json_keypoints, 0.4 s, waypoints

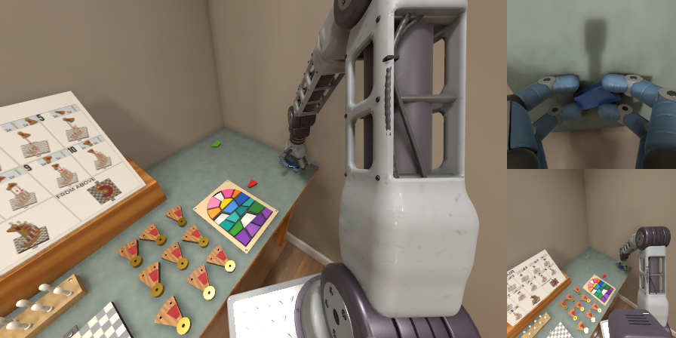R 816 -114 802, 5 -7 -100, 82 57 0, 23, tips 18 -20 130, 18 19 130, -18 15 130, -18 -20 131. Base. Head -12 44. Camera 313 173 1322, 70 -15 -70, -21 -98 0
{"arm": {"points": [810.1, -105.4, 921.6, 798.5, -126.0, 802.0, 833.9, -101.6, 802.1], "thumb": [18.5, -20.0, 129.6], "index": [18.4, 19.0, 130.5], "middle": [-18.4, 15.2, 129.6], "ring": [-18.4, -19.8, 131.0]}, "base": [0.0, 0.0, 0.000], "head": [-0.209, 0.769]}

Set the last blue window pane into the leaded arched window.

{"arm": {"points": [797.5, -75.5, 921.4, 787.1, -95.0, 801.8, 819.9, -72.3, 801.9], "thumb": [18.5, -19.0, 130.2], "index": [18.4, 18.0, 130.5], "middle": [-18.4, 19.6, 130.8], "ring": [-18.4, -17.8, 131.0]}, "head": [-0.207, 0.769]}
